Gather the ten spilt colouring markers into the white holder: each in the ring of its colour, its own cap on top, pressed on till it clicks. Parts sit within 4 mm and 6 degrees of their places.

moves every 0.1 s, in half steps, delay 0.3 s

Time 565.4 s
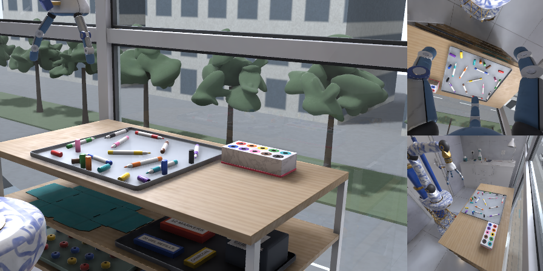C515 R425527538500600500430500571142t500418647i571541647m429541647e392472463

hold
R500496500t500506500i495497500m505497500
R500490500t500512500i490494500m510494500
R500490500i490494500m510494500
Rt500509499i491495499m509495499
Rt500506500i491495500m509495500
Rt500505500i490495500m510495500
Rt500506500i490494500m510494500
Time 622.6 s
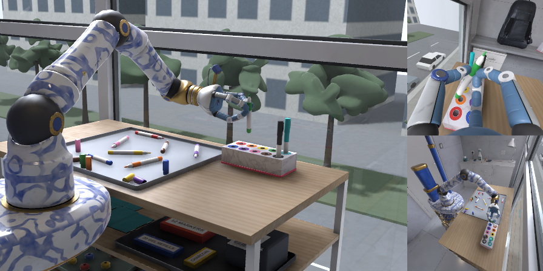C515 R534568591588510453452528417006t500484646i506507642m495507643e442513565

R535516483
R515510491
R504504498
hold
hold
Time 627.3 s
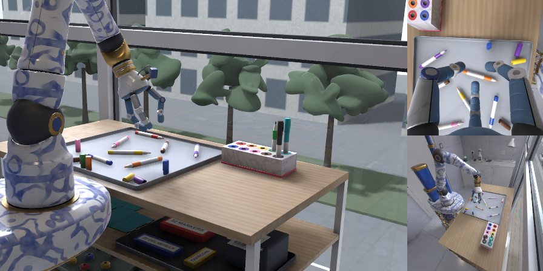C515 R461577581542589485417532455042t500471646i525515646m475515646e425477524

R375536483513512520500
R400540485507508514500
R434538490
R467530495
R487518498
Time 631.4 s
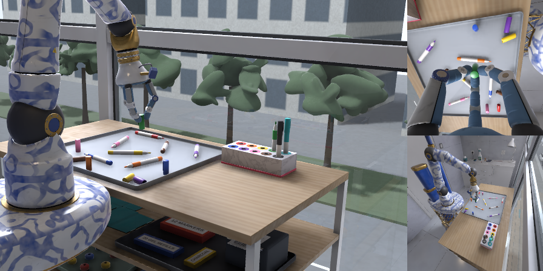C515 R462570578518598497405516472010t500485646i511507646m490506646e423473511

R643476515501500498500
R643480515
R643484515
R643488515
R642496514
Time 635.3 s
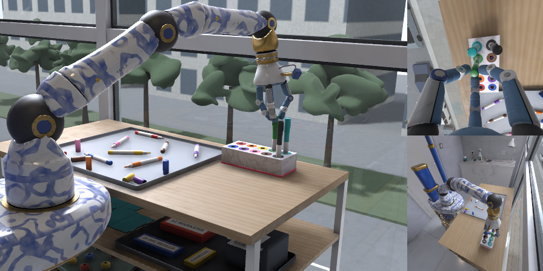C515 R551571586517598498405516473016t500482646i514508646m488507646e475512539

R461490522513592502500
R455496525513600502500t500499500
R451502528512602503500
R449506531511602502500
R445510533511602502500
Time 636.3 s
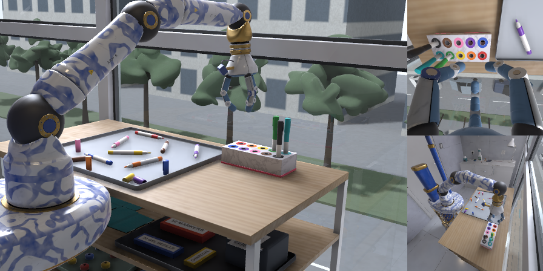C515 R529568599509600496473506596042t500471646i525515646m475514647e463507547

R423524545504596501500
R423528545504594501500
R418532549503594499500
R414536551503590499500
R412540554503588499500
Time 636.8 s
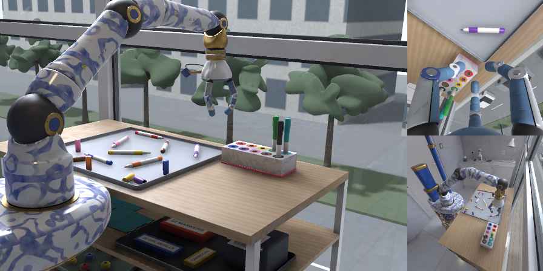C515 R510574611504600494558502582042t500471646i525515646m475514647e452505554

R409544555501582498500
R409550555500572500500
R418556549500554500500
R433556540500536500500
R457546525
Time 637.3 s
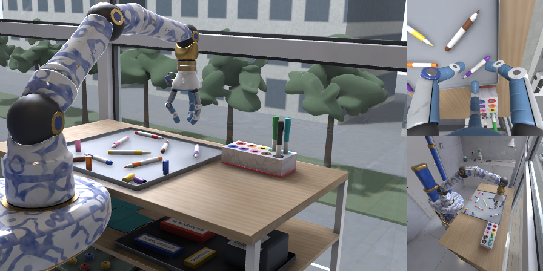C515 R486585625501600493599500516042t500471646i525515646m475514647e440508563

R480532513502504501500
R493516503
hold
hold
hold
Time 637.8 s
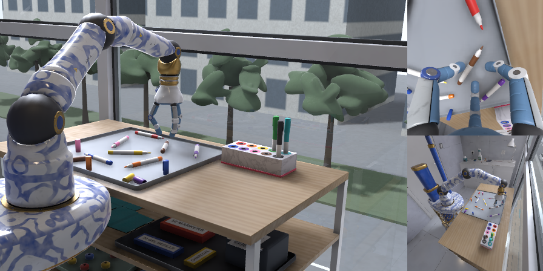C515 R474597633499600493600500494042t500471646i525515646m475514647e433515569

R500516500t500502500i498499500m503499500
R498530499500498500500t500504500i497498500m505498500
R498534499t500504500
R500528500t500504500i497498500m504497500
R501522498t500504500i497498500m504497500
R501516498t500504500i497498500m504497500
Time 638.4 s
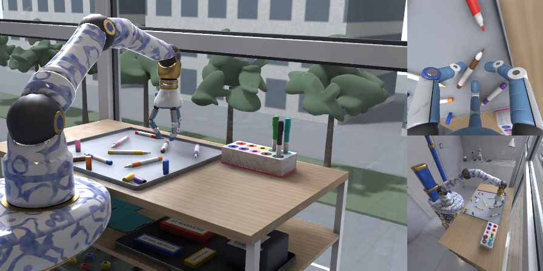C515 R474600633499600493600500494039t500473646i524514646m477514647e433516570

Rt500504500i497498500m505497500
Rt500504500i497498501m505497500
Rt500504500i497499501m505497500
Rt500504500i497499501m505497500
R498504499t500502500i496498500m505497499
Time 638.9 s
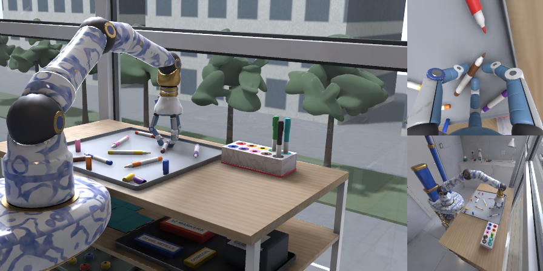C515 R474605632499600493600500495026t500479646i520511646m483510647e433517570

Rt500499500m500500499
Ri496498500
hold
Ri497498501
Ri497498500
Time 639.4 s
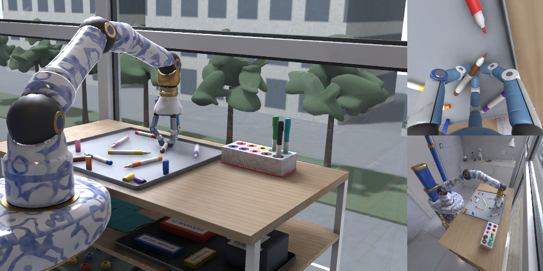C515 R474605633499600494600500495018t500481647i516509646m487508647e433517570

Ri496497500
Ri496497500
hold
Ri496497500
Ri496497500
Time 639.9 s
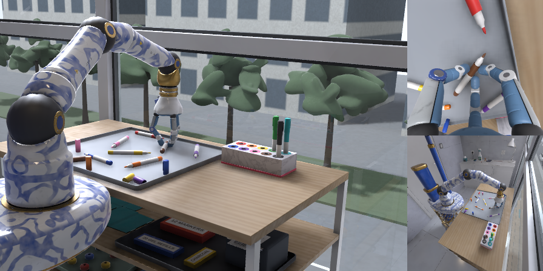C515 R474605633499600494600500495017t500480647i512508646m486508646e433517570

Ri496497500
Ri496497500
Ri495496499
Rt500509496i491494494m509494495
Rt500514494i487491490m514492492
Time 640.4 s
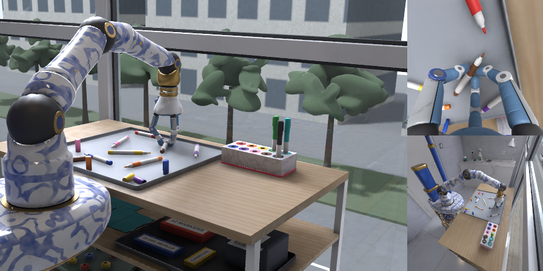C515 R474605633499600494600500495015t500479647i508506647m486508646e433517570

R499498497t500508496i495496494m507496496
R501490498t500498499i511503499m492505501
R501482498t500491500i520509501m484509503
R500476500t500490500i522509502m482509503
R500472500t500491501i516508502
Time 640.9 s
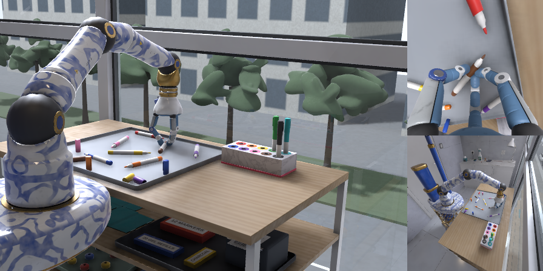C515 R473605632499600493600501495008t500481646i504505645m492505643e433517570

R500470500t500497501i507504501m494503501
R500476500i501501500
R500486500
hold
Rm501500500
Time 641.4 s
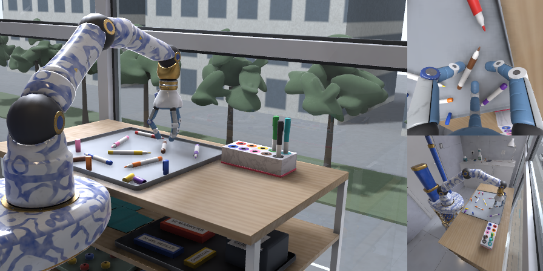C515 R473599632499600493600500495043t500470647i526515646m474514646e433515569

hold
hold
R495504497499490502500t500502499m501499500e492502502
R491510496499480502500t500506498i494497498m506496498
R491518499t500502500i499499500m502499500
R497524501t500503499i496498499m504498499
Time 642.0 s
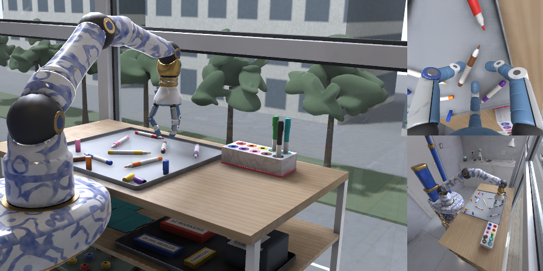C515 R473597632499600493600501495043t500471647i526515646m475515647e433514569

R500528500502498501500t500507498i492495497m509495497
R500526500t500499501i500500501m499501501
R500520500500500500500t500497501
R500514500
hold
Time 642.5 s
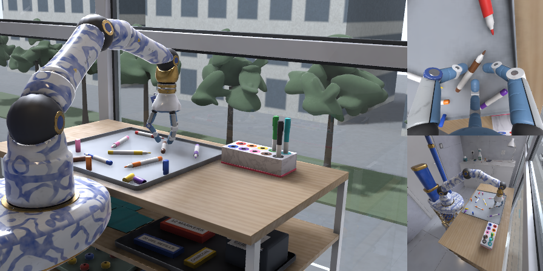C515 R472603632499600493600502504027t500478645i519511644m482510645e432516570

Ri503502501
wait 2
Rt500505500i498499501m505497500
R500504500
Rt500505500
Rt500505500i497498501m505497500
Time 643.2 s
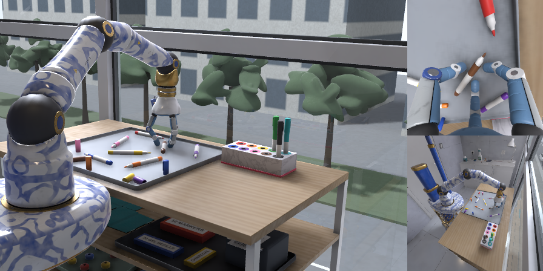C515 R472605632499600493600501504036t500473646i522512646m477513647e432516570

Rt500505500i497498501m505497500
Rt500505500m505497500
Rt500505500i497498500m505497499
Rt500499500i496498501m501499500
Rm500499499
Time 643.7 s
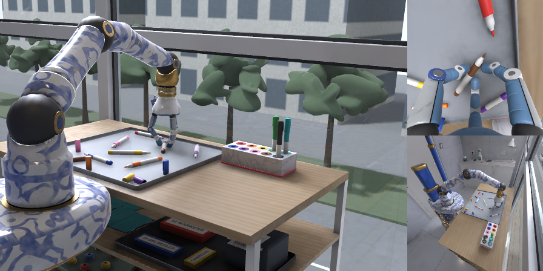C515 R472605632499600494600501504023t500481647i518510646m484510647e432516570

Rt500499499i496498500
Ri496498500
Ri496498500
Ri496498500
Rt500505498i496498498m505497498
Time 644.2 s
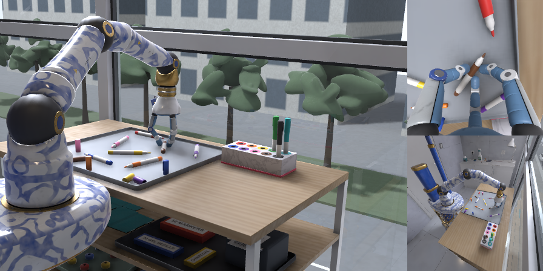C515 R472605632499600494600501504019t500480647i514508646m486508647e432516570

Rt500513494i487492491m515491491
Rt500521489i479487484m524486484
Rt500522488i479485483m522486484
Ri481487485m519488485
Rm518488486
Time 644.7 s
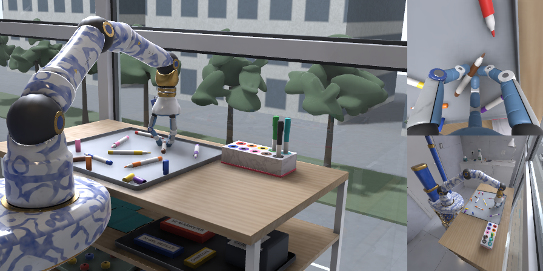C515 R472605632499600493600501504012t500481646i509507645m489507645e432517570

hold
hold
R501488498
R503470495
R516442487499494497500
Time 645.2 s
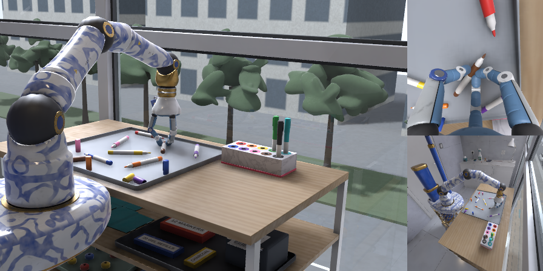C515 R472605632499600493600501504006t500483645i505506643m494506643e432517570

R528424475498482496500
R539424466491454492500
R548434460484428485500
R551448459476410482500
R548458460468406484500
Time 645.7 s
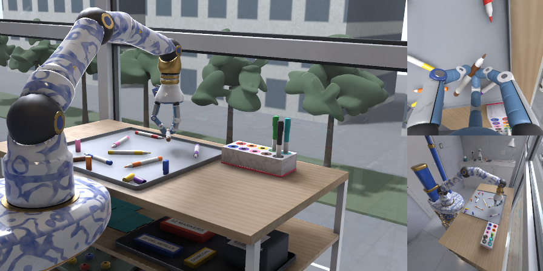C515 R476593628502600492599499514006t500483645i505506643m494506643e432511567

R544466462461404486500
R543474464457406489500
R542478465453408491500
R542480465448410492500
R542482465441412495500
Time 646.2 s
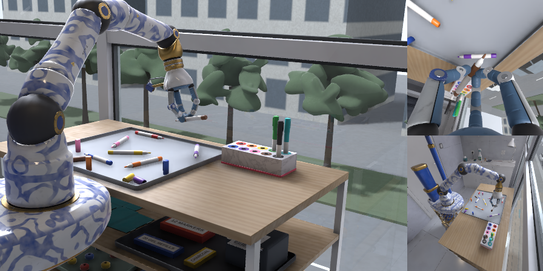C515 R490580617527594478556503583006t500483645i505506643m494506643e431505563

R542484465436414499500
R541486467432420501500e490500501
R544488466430424502500
R544490466424428503500
R545490465420432505500
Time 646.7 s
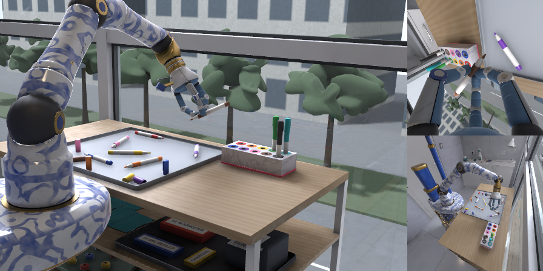C515 R502575608552578467482548586006t500483645i505506643m494506643e430502560

R545492465416438507500
R545494465414444508500
R546496463411450508500
R549494463407454511500
R549496463407460513500
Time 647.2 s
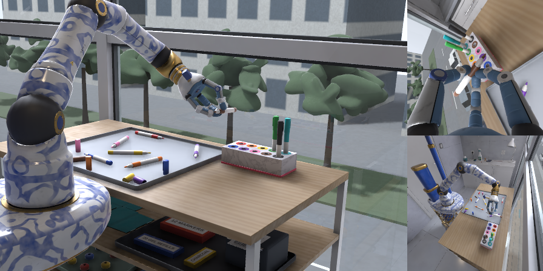C515 R514572598572555458444582511006t500483645i505506643m494506643e429502561

R552500460405464514500
R557502456404472511500
R563504455407478511500
R564508458424486510500
R562512457444492509500
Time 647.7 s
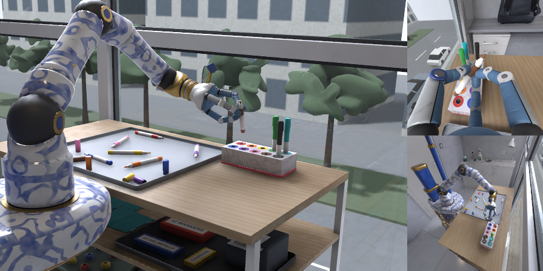C515 R528570587585526454447545428006t500483645i505506643m494506643e432506563

R548514467468494505500
R533512479
R515506491
hold
hold
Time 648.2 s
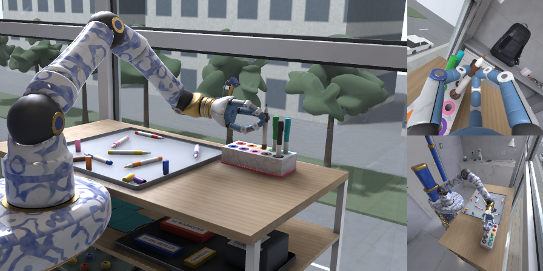C515 R543572577588508454454498411006t500483645i505506643m494506643e439513566

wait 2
R500502500
R499506502
R497508501
R498510499
R500510500
R502510501
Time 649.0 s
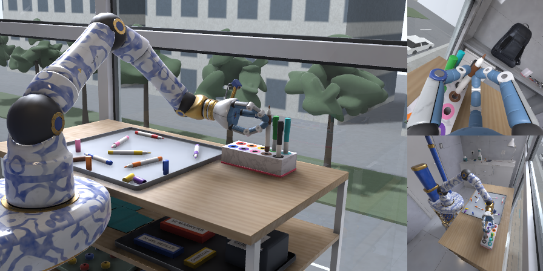C515 R544573577588508454454498411006t500483645i505506643m494506643e440514567

R500506500
hold
hold
hold
R500510500
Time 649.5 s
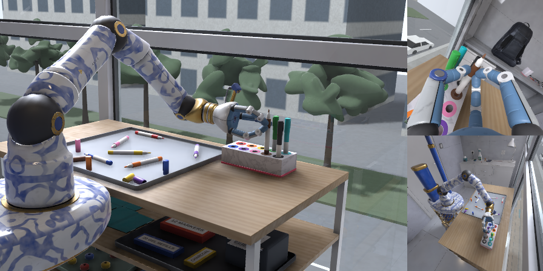C515 R544576577588508454454498411006t500483645i505506643m494506643e440516568

R500522500
R500536500
R500542500
R500534500
R500520500
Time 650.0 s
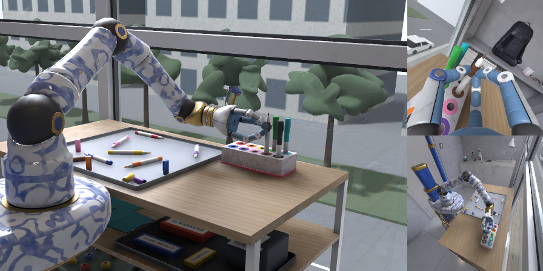C515 R544579577588508454454498411006t500483645i505506643m494506643e441517568

R500508500
hold
hold
Rt500520489i483487486
R497498501t500513493i491492492m510492492
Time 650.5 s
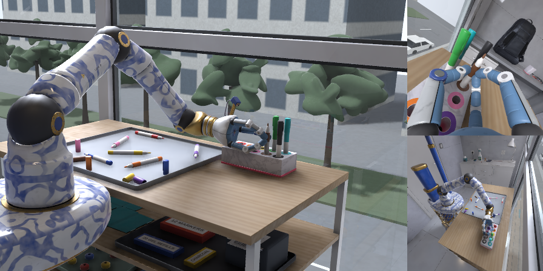C515 R544586577588508454454498411006t500483645i505506643m494506643e442523570

R493496503t500499499i507501501m494501501
R489494505t500489501i519508504m482508504
R483490508t500488501i521509504m481509504
R473484511501500503500t500489501i518509503m483508503
R450474515509500515500t500495501i508504501m492504501
R425466515521502530500t500499500i502501500m497501500
R397466514530502546500
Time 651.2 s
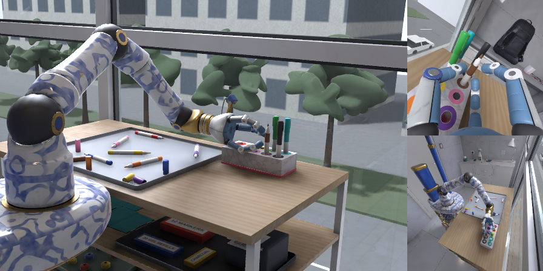C515 R541584578589508454454498411035t500473646i522513646m479512646e440521570

R380472512536504555500
R369480510538504559500
R366488508536506557500
R360494506533506555500
R357500506531506551500
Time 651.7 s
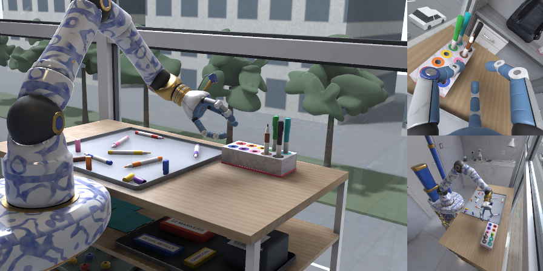C515 R516577582578548460453503412044t500470646i526515646m474515646e433498556

R357506506528506549500
R356510504526508548500
R355516505525508545500
R355520505523506541500
R354524504520504539500
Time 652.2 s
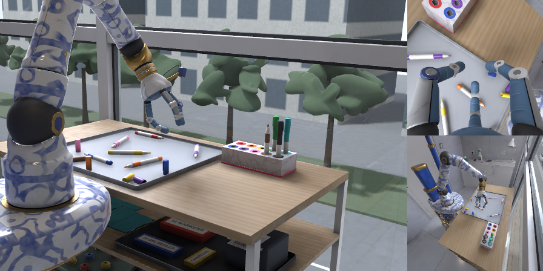C515 R478578585546586477447505415044t500470646i526515646m474515646e427482535

R354528504518504538500
R355532505516506534500
R360538506514506530500
R377544505510504521500
R402546503507502514500e481506521
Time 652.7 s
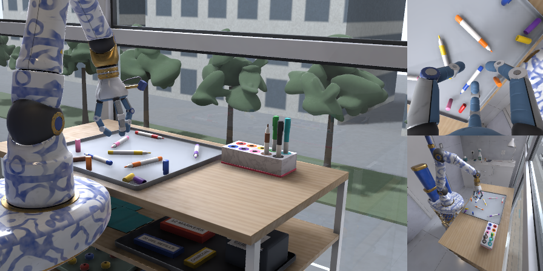C515 R438585587514599494442503418043t500470646i526515646m474515646e422476524

R436540503
R468530501
R488518500
hold
R500500500
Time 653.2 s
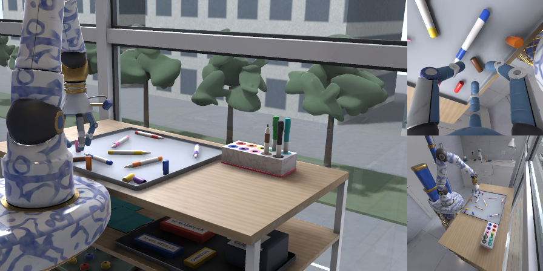C515 R412595589501600500440501420043t500470646i526515646m474515646e418477527

hold
R502502501t500502500i498499500m502499500
R500516500t500504500i496498500m504498500
R499530502501498503500t500504500
R499532502t500504500i496498500m504498500
R500528500500498500500t500504500i496498500m504498500
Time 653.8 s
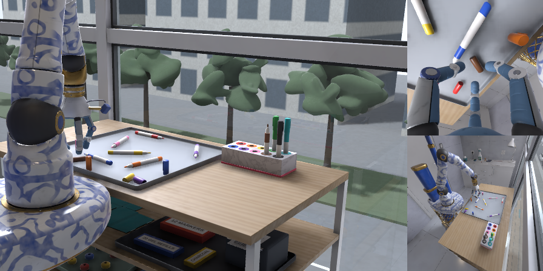C515 R412597589500600500440500420042t500471646i525515646m475514646e418478529

R501522498t500504500i496498500m504498500
R501514498t500504500i496498500m504498500
R500506500t500504500i496498500m504498500
Rt500504500
R502506501t500504500i497498500m503498500
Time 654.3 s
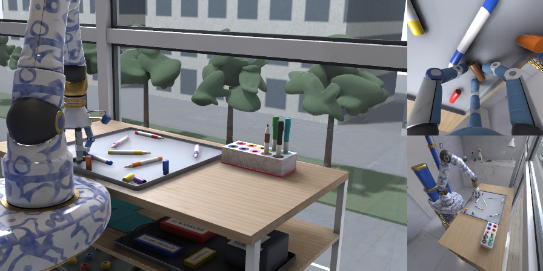C515 R411605589500600500441500419029t500478646i520512646m481511646e419480534

Rt500504500i501500500m503498500
Rt500504500m504498500
R500506500t500499500m504498500
Rm504498500
Rm504498500
Rt500503499i497499499m503498499
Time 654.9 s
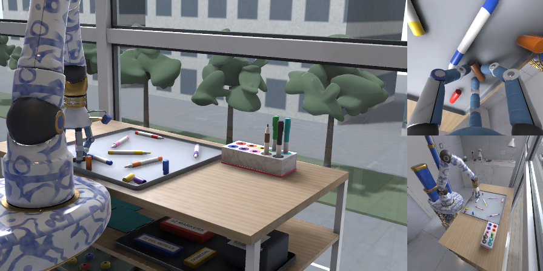C515 R412605589500600500441500419021t500483646i518511646m485509646e419480534

Rt500510496i489494495m510494494
Rt500516493i481490490m517490489
Rt500515493i480489489m518490488
R500500500i480488489m515495491
R502490501m512499494
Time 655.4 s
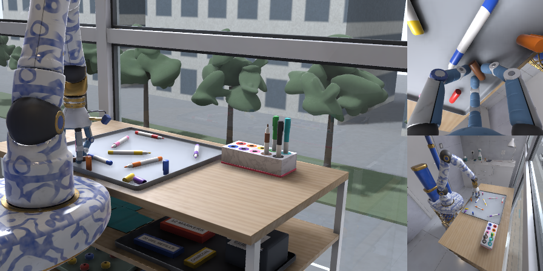C515 R411605589499600500441500419017t500485645i518510645m488506645e419480535

R507472500i480485488m512500495
R527446499500502500500m512501495
R550428500498504496500i481484487
R579422499493510486500
R605424500489516473500i481483487m513502495
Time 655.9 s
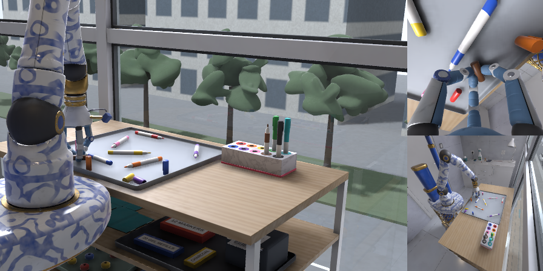C515 R412602589500600500441500419008t500490644i516511645m493500642e419480533

R620430500484522463500
R624440500482526455500i481484487m513503495
R629450501484530449500
R631456500487530444500i481485487m512504495
R633462499488528442500
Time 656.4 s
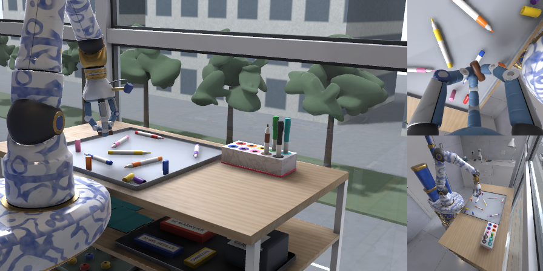C515 R435583588515599492433505426008t500490644i517510645m493500642e420476524

R633468499490528438500e498528558
R630474499491526437500i480484487m512505496
R630476499495522435500i479489489m512496492
R634480497496520433500
R635484495498516434500
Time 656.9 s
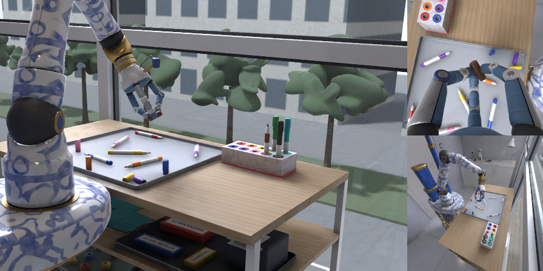C515 R471571587554579471424531443008t500490644i518509646m494501642e422481535

R635488495500512435500
R636492494501510436500i482486488
R640498491502506439500
R637504487503502445500m513498492
R622512485501500458500
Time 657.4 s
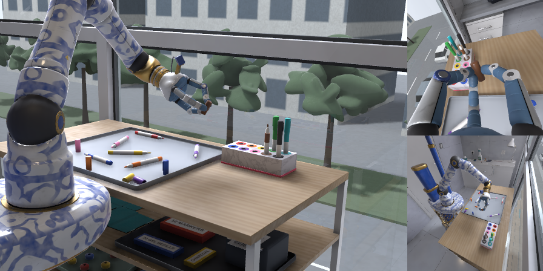C515 R507565585581538456443568454008t500490644i516511646m493500642e425493553

R601518485501498472500
R568518487500496486500
R541516489m513498493
R518512495
R506504499
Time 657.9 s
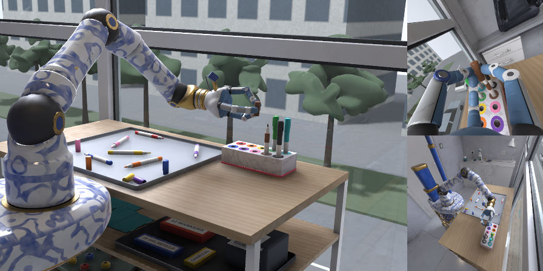C515 R540566581588503452474586457008t500490644i516511646m494500642e436513567

hold
hold
R502502501488500504500
R501504503476500508500i482485488m513499493
R501508503480500506500
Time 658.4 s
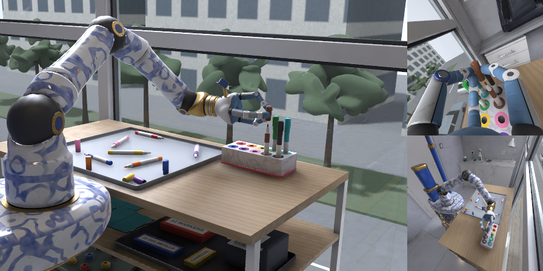C515 R545568579589501454476587457008t500490644i516511646m494500642e439516568

R500512500
R500516500
R500520500
R500524500
R500526500
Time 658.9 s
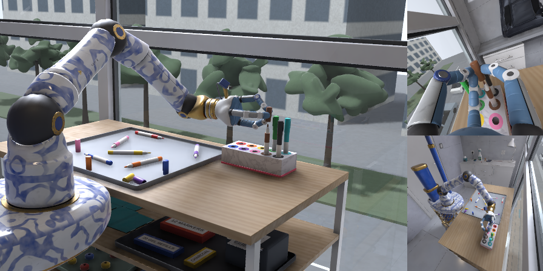C515 R546570579589498454473580446008t500490644i517510646m494500642e440519569

R500524500
R500522500i482485488m514500493
R500516500
R500510500
hold
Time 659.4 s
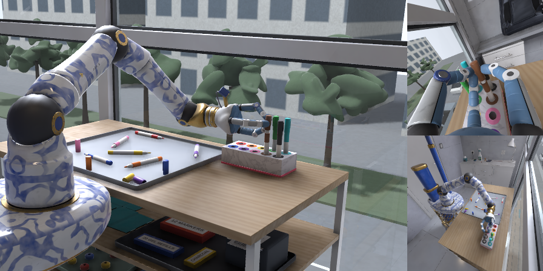C515 R545576579589498454473580446008t500490644i517510646m494500642e441523571

hold
Rm513501493
hold
Rt500508496i485490492m510501495
R500502500t500503499i495496498m504500499
R497500501t500499500i501500500m499500500
R494498501t500499500i501500500m499501500
R491496503t500498499i501501499m498501499
R485492509t500498499i501501499m498502499
